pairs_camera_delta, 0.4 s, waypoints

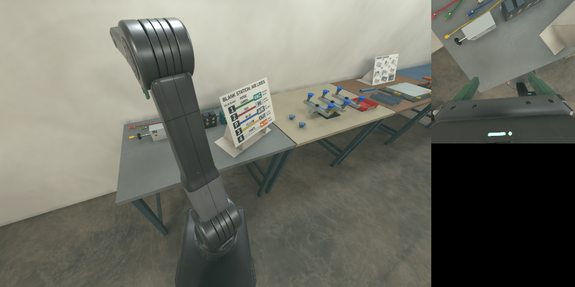R -255 -220 667, 0 71 70, 100 0 0, 110. Base. Head 0 45. Camera 707, 0 -71 -71

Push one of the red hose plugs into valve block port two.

position x=-2 y=+1 z=-1 | base forward=+14 left=-18 turn_left=+1.5 | head pan=+0.2 tilt=-0.1
